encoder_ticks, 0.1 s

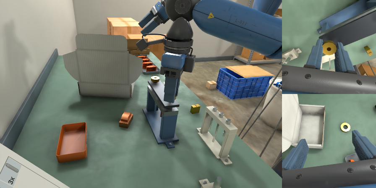R joints 11 6 112 4 -72 161, 608 -298 267, 72 -6 -69, 8 -98 17, 94. L joints -13 20 86 0 -106 169, 542 110 159, 0 0 -100, -41 -91 0, 28. Torso joints 845. Base. Camera 646 540 399, -4 -87 -49, -100 3 3
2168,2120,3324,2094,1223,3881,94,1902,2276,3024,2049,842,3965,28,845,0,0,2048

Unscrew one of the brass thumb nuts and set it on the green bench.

2168,2120,3325,2095,1223,3881,94,1903,2277,3039,2049,826,3962,22,845,0,0,2048
